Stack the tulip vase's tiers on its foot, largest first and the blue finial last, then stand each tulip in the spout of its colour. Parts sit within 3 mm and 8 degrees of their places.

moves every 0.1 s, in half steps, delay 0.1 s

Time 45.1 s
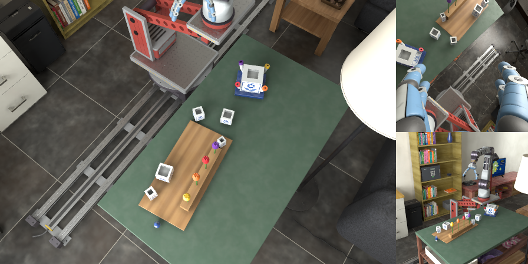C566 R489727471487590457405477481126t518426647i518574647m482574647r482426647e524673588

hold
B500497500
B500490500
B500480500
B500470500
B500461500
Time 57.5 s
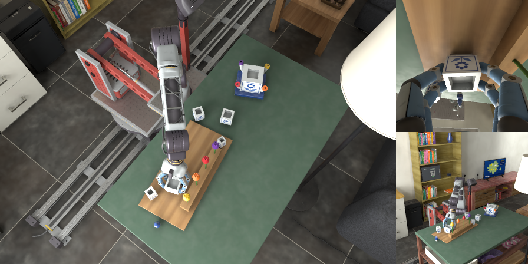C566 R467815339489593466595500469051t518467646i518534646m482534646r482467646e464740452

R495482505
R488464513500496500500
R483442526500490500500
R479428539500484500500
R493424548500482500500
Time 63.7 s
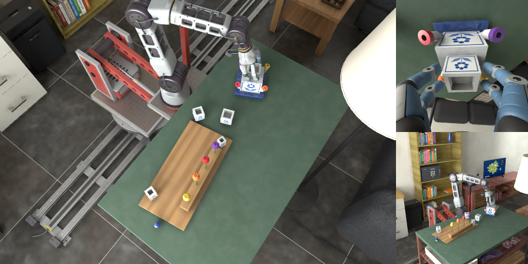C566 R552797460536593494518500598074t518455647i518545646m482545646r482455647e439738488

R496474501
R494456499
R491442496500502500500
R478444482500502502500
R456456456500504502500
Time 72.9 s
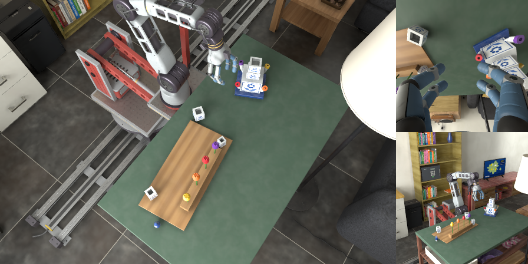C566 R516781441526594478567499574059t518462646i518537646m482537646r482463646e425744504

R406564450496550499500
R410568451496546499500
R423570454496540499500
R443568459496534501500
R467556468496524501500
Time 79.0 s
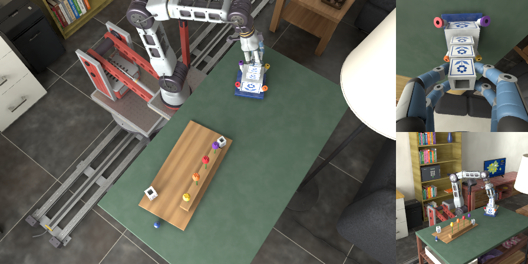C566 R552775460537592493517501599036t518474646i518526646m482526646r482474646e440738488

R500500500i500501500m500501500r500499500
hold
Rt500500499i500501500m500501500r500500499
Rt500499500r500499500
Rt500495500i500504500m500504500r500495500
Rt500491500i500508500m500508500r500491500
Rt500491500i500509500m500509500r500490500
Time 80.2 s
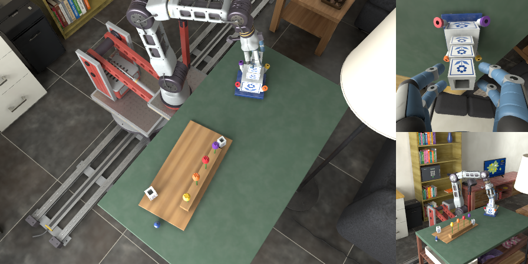C566 R552775460537593493517501599060t518462646i518538647m482538647r482462646e440738488

R469460500500504500500
R467460488500508500500
R463466457502516500500
R460474422502526502500t500502500i500498500m500498500r500502500
R459482400501534504500
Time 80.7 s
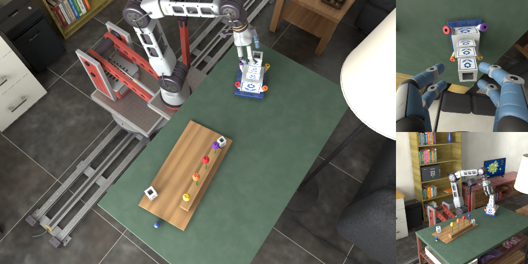C566 R544765456537592491524500597061t518462646i518538647m482538647r482462646e437739490

R461488388501540504500t500507500i500489499m500489499r500511499
R460492384501544504500t500502500i500498500m500498500r500502500
R460496384501546504500t500506499i500492499m500492499r500508499
R456502384500548502500t500498500i500503500m500503500r500497500
R452506385500550502500
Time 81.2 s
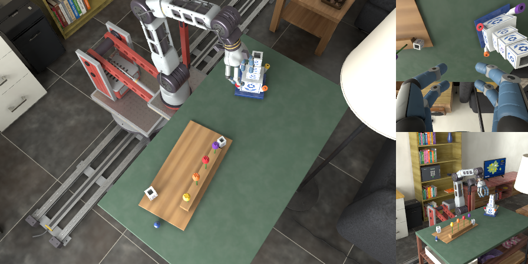C566 R533762427529594481557499582049t518467646i518532646m482532646r482468646e446737494

R445510389498552502500t500497501r500496501
R440516394499554504500
R435520399498554502500
R431524400498556502500
R426528405498556502500
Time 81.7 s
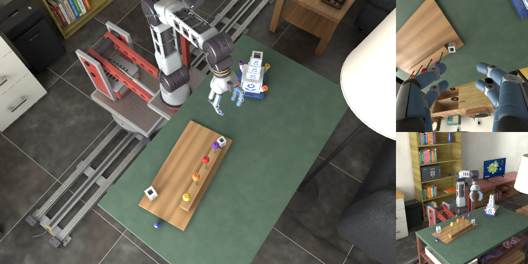C566 R518765397516594471589499546054t518465647i518534646m482534646r482465647e456736488

R422534410498556502500
R419536412498556502500
R419538412498554502500
R417538415496554501500
R416538417496554503500
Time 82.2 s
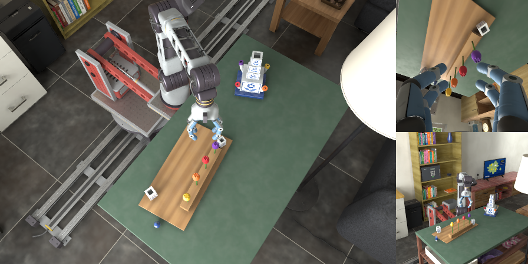C566 R494775370497594467600500491054t518465647i518534646m482534646r482465647e463736475

R414538419496552503500
R414540419496550503500
R411540424496548503500
R410544427496544503500
R408544429495542503500
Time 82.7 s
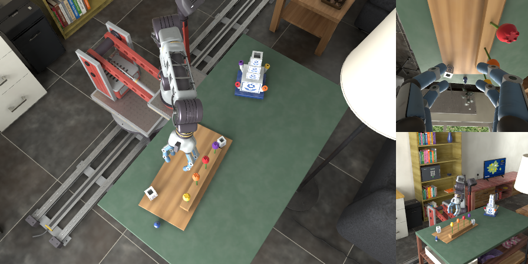C566 R472784350482594470587501450054t518465647i518534646m482534646r482465647e465738460

R410546430495540503500
R421548441496534503500
R433548450498528502500
R454542466498518500500
R473534479498510500500
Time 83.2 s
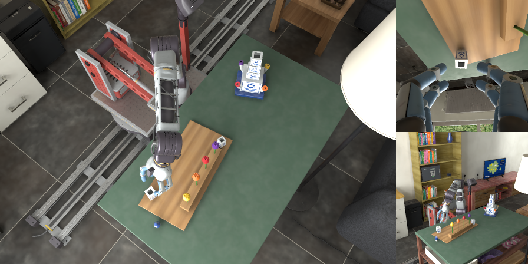C566 R450796333471592476565501424054t518465647i518534646m482534646r482465647e463744442

R490518492498506502500
R497506496
hold
hold
R495514497500498500500
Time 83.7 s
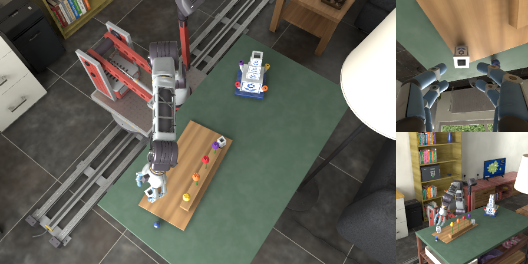C566 R446801330469592477561501420054t518465647i518534646m482534646r482465647e462745439

R488530492t500502500i500499501m500499501r500502500
R483542489t500505500i500496501m500496501r500505500
R483544489t500505500i500495500m500495500r500505500
R488536490t500505500i500495500m500495500r500505500
R493524493t500505500i500495500m500494500r500505500
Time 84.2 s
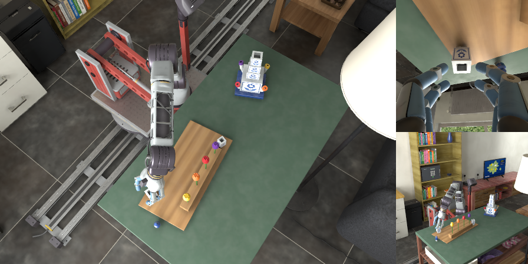C566 R443809328469592476561501421047t518469647i518532647m482532647r482469647e461746437

R495512497t500505500i500495500m500495500r500505500
Rt500505500i500495500m500495500r500505500
Rt500505500i500495500m500495500r500505500
R500500500t500505500i500495500m500495500r500505500
Rt500501500i500499500m500495500r500505500
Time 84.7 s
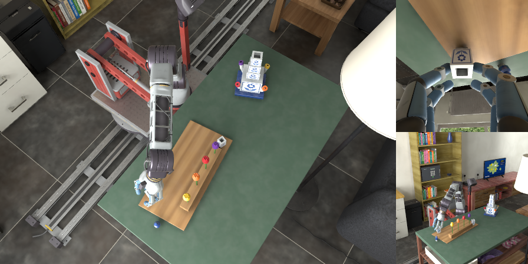C566 R442812327469592476561501421033t518476647i518525647m482524647r482476647e461746436

Rm500495500r500505500
Rm500495500r500505500
Rm500495500r500505500
Rm500495500r500505500
Rm500495500r500505500
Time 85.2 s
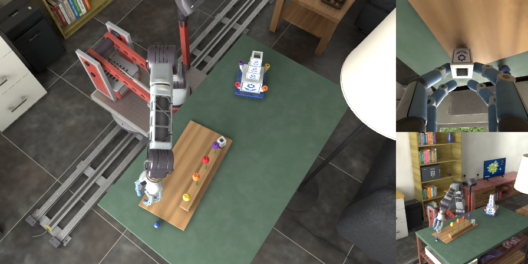C566 R442812327469592476561500421033t518476647i518525647m482517647r482483647e461746436

Rm500495500r500505500
Rm500494500r500505500
Rm500494500r500506500
Rm500494500r500506500
Rm500495500r500506500
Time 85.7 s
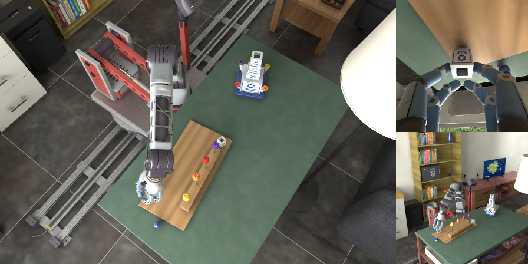C566 R442812327469592476561501421033t518476647i518525647m482509647r482490647e461746436

Rt500506498i500493498m500495497r500505497
Rt500512496i500483494m500486492r500513492
Rt500518493i500475490m500478487r500521487
Rt500518493i500474490m500478487r500522487
hold
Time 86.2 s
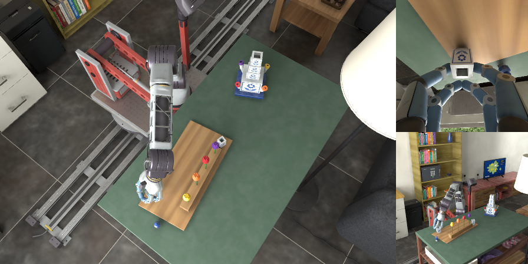C566 R442812327469592476561501421029t518478646i518523646m482505645r482495645e461746436

R500496500500498500500r500521488
R502480502500496500500
R511460506500494498500
R537442519500486498500
R562432536502476500500
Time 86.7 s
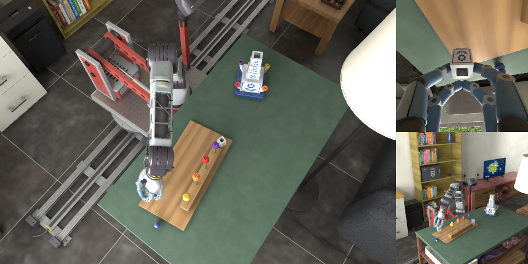C566 R445805329471592474566500425029t518478646i518523646m482505645r482495645e461745439

R582432553502470500500
R592438561502466500500
R592444571504464499500
R589448576504462497500
R588450580504458497500
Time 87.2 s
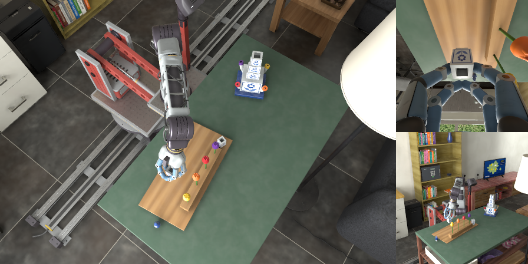C566 R467790344479593469584501446029t518478646i518523646m482505645r482495645e464739454

R586450583502456500500
R584452583502456498500
R584452583504454497500
R584452583504452499500
R585452585502450500500
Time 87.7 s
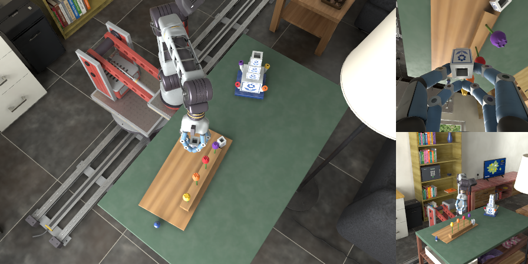C566 R490777367494593465599501486029t518478646i518523646m482505645r482495645e463736474

R583452585502450498500
R583454585504450497500
R583454585502448500500
R585454585502448498500
R583454585502448498500
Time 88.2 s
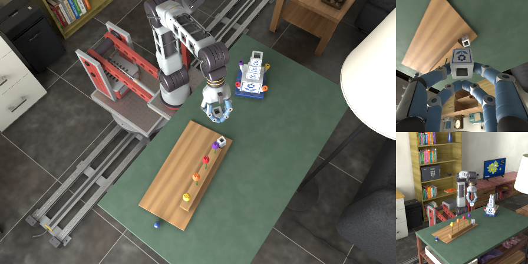C566 R515763393513594467593501538029t518478646i518523646m482505645r482495645e457736487

R583456587502448498500
R581458590500450498500
R579460590500450498500
R578460592500452498500
R578462594502452498500
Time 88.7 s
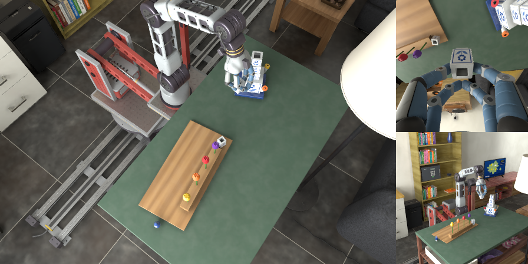C566 R535752416526593475569501573029t518478646i518523646m482505645r482495645e455736487

R575468599502454498500
R568474603499456496500
R557486611499458496500
R546502615500462498500
R533520601500468498500
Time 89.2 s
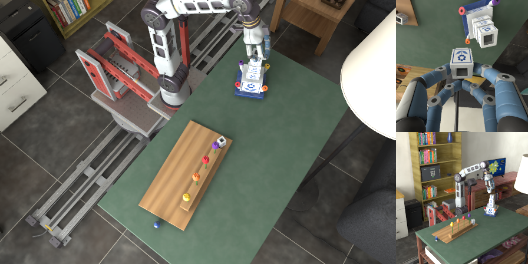C566 R552746445536592486534501594029t518478646i518523646m482505645r482495645e455736485

R522534579502474498500
R513538546502484498500
R508536517
R503520504502498500500
R500508500
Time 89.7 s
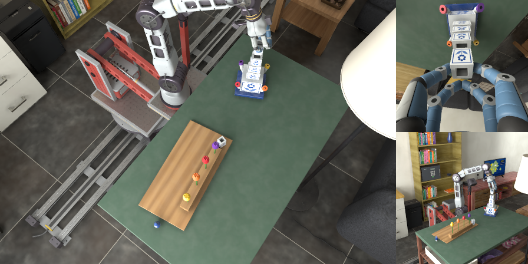C566 R556754459538592492518501598029t518478646i518523646m482505645r482495645e449736485

hold
hold
hold
R502504498
R502508498498498502500
R502510500
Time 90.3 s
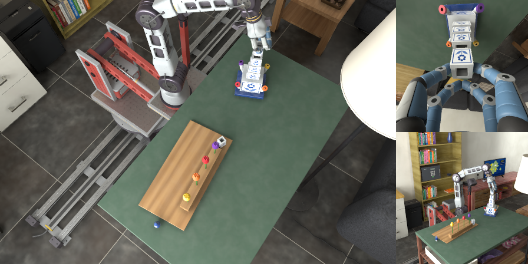C566 R556756459538592493518501598029t518478646i518523646m482505645r482495645e449736485

R500510500498500502500
R500510500
R500512500
R500512500
R500510500
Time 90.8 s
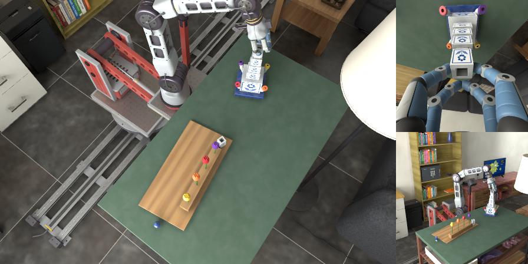C566 R556759459537593492517502598029t518478646i518523646m482505645r482495645e449736485

R500510500
R500510500
R500508500
hold
hold
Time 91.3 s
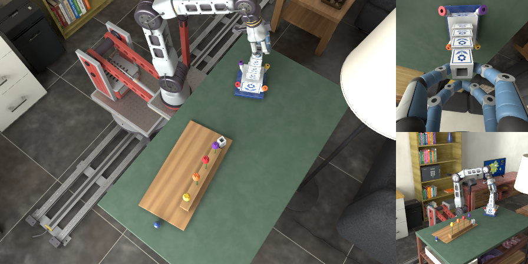C566 R556761459537593492517502598029t518478646i518523646m482505645r482495645e448736485

R498498502
R499498504
hold
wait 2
Rt500509497i500487496m500489495r500511495
R500500500502502500500t500501500i500499500m500499500r500501500
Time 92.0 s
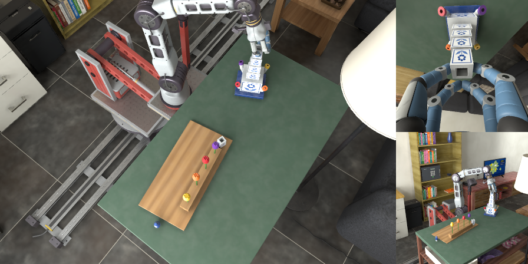C566 R556761460537593492517502598029t518478646i518523646m482505645r482494645e448736485

Rt500499500i500501500m500501500r500499500
R500500500500500500500
Rt500499499i500500499m500500499r500500499
Ri500501500m500501500r500499500
Rt500495500i500504500m500505500r500495500
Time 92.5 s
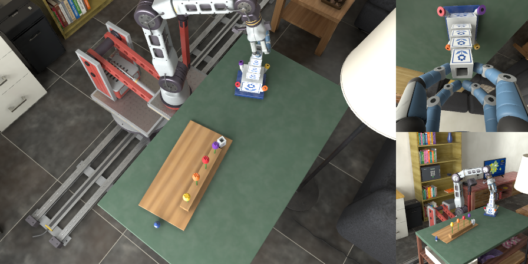C566 R556761460537593492518501598034t518476646i518525646m482507646r482492646e448736485

Rt500492500i500508500m500512500r500488500
Rt500490501i500511501m500519501r500481501
Rt500489500i500512500m500523501r500478501
Rt500493500i500508500r500483501
Rt500497500i500503500
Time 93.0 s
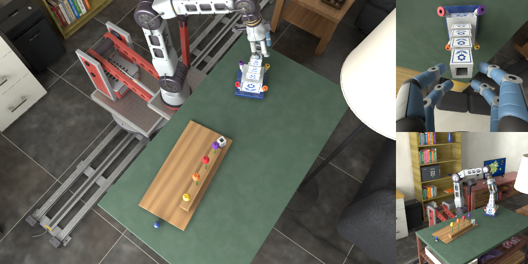C566 R556761460537593492518501598058t518463647i518537647m482528647r482472647e448736485

R500498500t500501500
R502480500t500502500i500498500m500502500
R502462500500502500500t500503500i500497500
R501448496500508500500i500497500
R497442484500516500500i500497500
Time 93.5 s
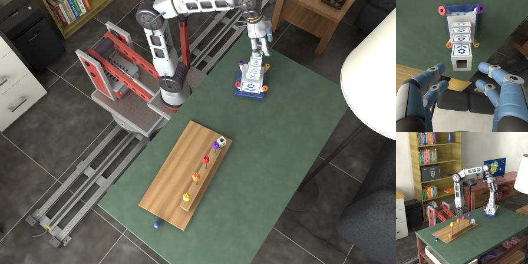C566 R556755459537593492519501598058t518464647i518537647m482534647r482465647e450736485

R484452460500528500500
R471474437500542500500t500502500m500498500r500502500
R464500426500550498500t500504500i500496500m500497500r500503500
R462520424500554500500t500504499i500493499m500493499r500507499
R463534430500554500500t500501500i500499500m500499500r500501500
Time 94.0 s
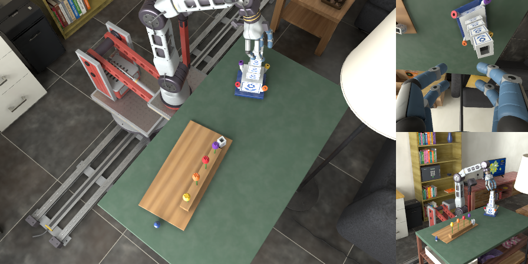C566 R550748445532592480552500586051t518467647i518534647m482533647r482467647e453736485

R469540437498554500500t500501500i500498500m500498500r500502500
R470540441498556500500i500500501m500501500r500499500
R470542443498556500500i500499500
R471544447498554500500
R473544448498554500500
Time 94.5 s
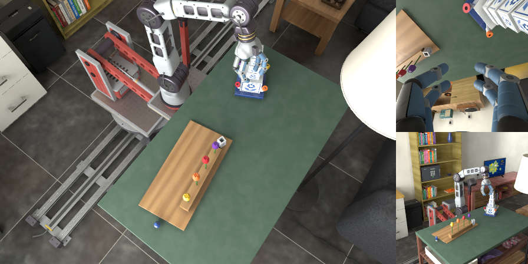C566 R541759427518592466588501548046t518469646i518531647m482531646r482469647e451736487

R475542448500556500500
R475544448500556500500
R473544448498554500500
R473544446498554500500
R472546444500554500500
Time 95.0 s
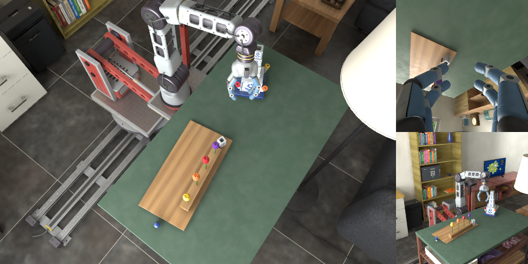C566 R533771413499592461600501498046t518469646i518531647m482531646r482469646e456736485

R472548444500554500500
R472548444498554500500
R472550442498556500500
R470554441500556500500
R467558439500554500500
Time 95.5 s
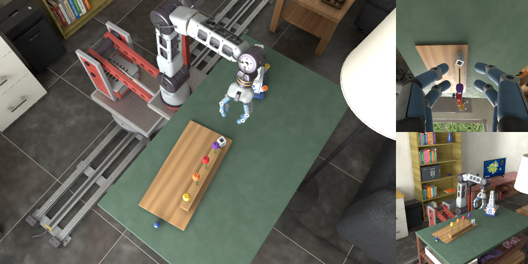C566 R525786396478592468583500444046t518469646i518531647m482531646r482469646e467736476

R468560443498548500500
R470560453498542500500
R477550468500530500500
R486538480500518500500
R492520491498508500500
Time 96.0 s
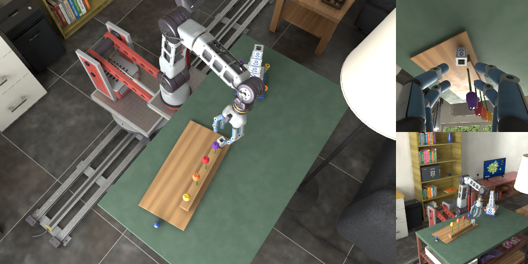C566 R518799385469592477560500420046t518469646i518531647m482531646r482469646e473737469

hold
R500498502500500500500
hold
R500502500
R495514497
R488528492t500501500i500498500m500499500r500502500
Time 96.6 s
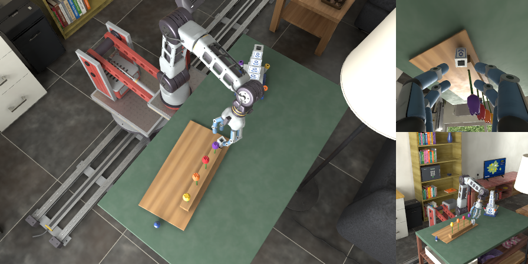C566 R517802385468592477558500419046t518469646i518531647m482531646r482469646e474737468

R484540491t500504500i500495500m500495500r500505500
R482544489t500504500
R486538491t500505500i500495500m500495500r500505500
R491526494t500504500i500495500m500496500r500505500
R495512497t500504500i500495500m500496500r500505500
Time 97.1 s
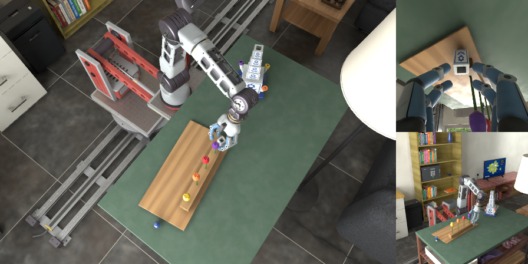C566 R513811382468592478558500419037t518473646i518526647m482526646r482474646e473738467

Rt500504500i500495500m500496500r500505500
Rt500504500i500495500m500496500r500505500
Rt500504500i500495500m500496500r500505500
Rt500499500i500498500m500496500r500505500
Rt500499500i500500499m500496500r500505500
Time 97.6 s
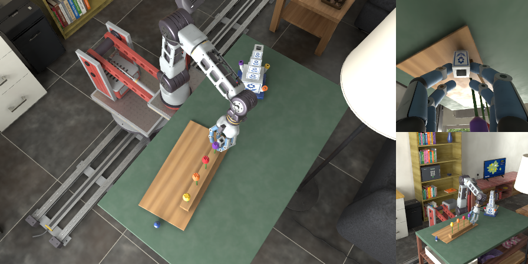C566 R513812382468592477558500419025t518479647i518520647m482520646r482482646e473738467

Rm500496500r500505500
Rm500496500r500505500
Rm500496500r500505500
Ri500501500m500496500r500505500
Rm500496500r500505500
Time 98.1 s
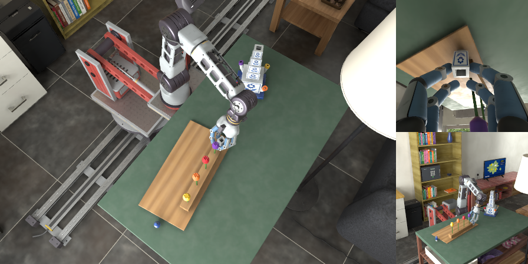C566 R513812382468592477558500419027t518477647i518520646m482514646r482489647e473738467

Rm500496500r500505500
Rm500496500r500505500
Rm500496500
Ri500501500m500495500
Rm500495500
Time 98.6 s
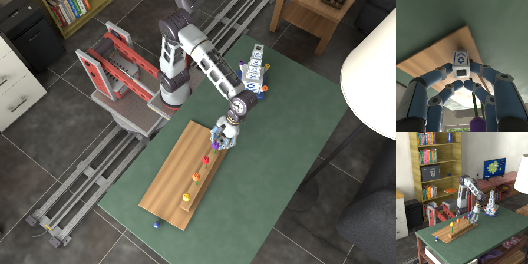C566 R513812382468592477558500419028t518478647i518521646m482510647r482495647e473738467

Rt500501500i500499500m500498499r500502499
Rt500508498i500489497m500490495r500512494
Rt500502500i500499500m500497499r500502499
Rt500501500i500499500m500497499r500503499
Rt500508498i500490497m500488495r500512495
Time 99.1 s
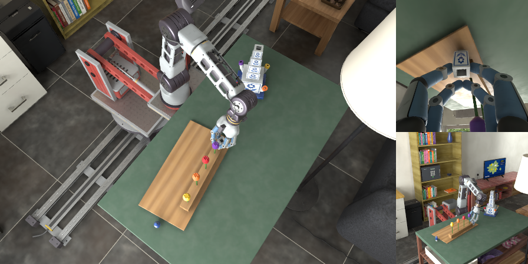C566 R513812382468592477558500419026t518479647i518520646m482508647r482495647e473738467

Rt500514494i500480492m500479489r500521488
Rt500517493i500476490m500475486r500525485
Rt500517493i500476490m500475486r500525485
Rt500516494
hold
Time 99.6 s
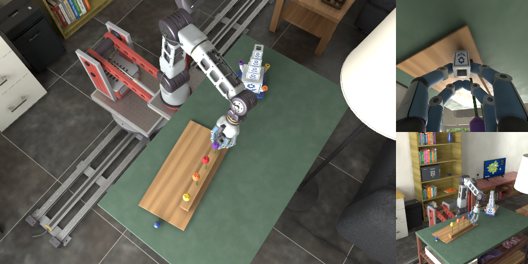C566 R513812382468592477558500419022t518481646i518519646m482506646r482496646e473738467

R500498502500498500500
R506482507500494500500
R511462516500488500500
R519436535500474500500
R529420553500458500500
R534414565500448500500
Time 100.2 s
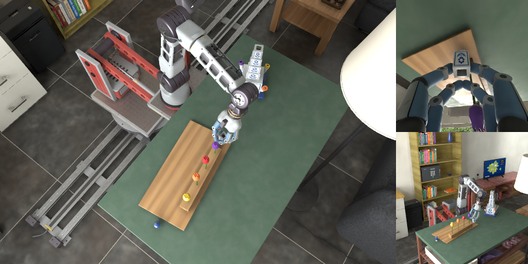C566 R515805386471592474567500426022t518481646i518519646m482506646r482496646e471737471

R534418567500444500500
R532422565502444500500
R531428563502444500500
R530432559500442500500
R528434558500442500500
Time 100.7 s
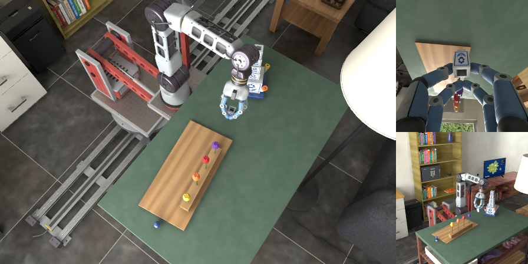C566 R525781405489592462597500474022t518481646i518519646m482506646r482496646e456736485

R528436558502444500500
R528436556502444500500
R528436556500442500500
R528436556500442500500
R528438556500442500500
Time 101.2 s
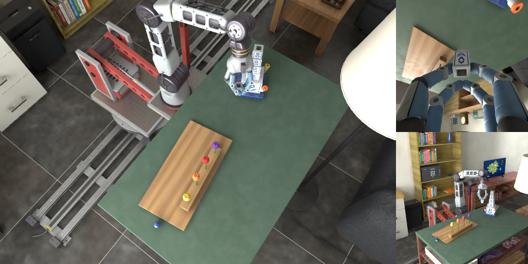C566 R532765419509592462597500523022t518481646i518519646m482506646r482496646e450736488

R528438556502442500500
R530438557502442500500
R533438561500442500500
R535438564500444500500
R538442568500444500500
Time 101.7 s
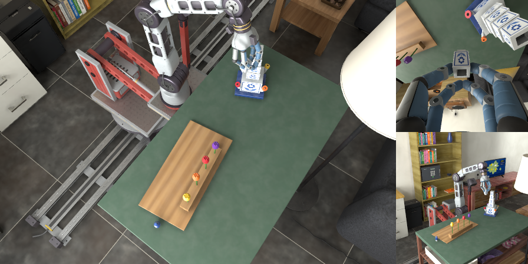C566 R542746437529592473567501574022t518481646i518519646m482506646r482496646e451736486

R545452572502444500500
R548464576502448500500
R549494570500454500500
R541520559500462500500
R525536534502476500500
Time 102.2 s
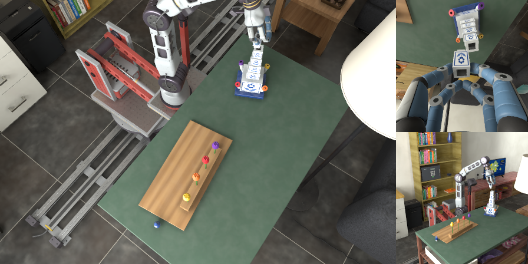C566 R553737455537592488529501596022t518481646i518519646m482506646r482496646e457736483

R508534511502488500500
R500520502
R500508500
hold
hold
